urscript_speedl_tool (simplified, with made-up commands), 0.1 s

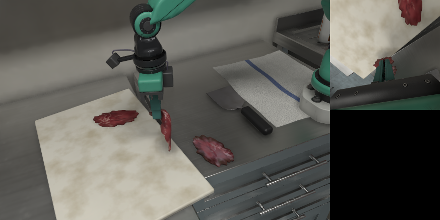R -54 389 513, 0 100 0, 3 0 100, 4. Camera 507, -5 60 80, 100 9 0

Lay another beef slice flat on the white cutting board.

speedl(in_tool([0.127, 0.004, 0.059, 0.00, 0.00, 0.00]), a=5)
rq_move(240)
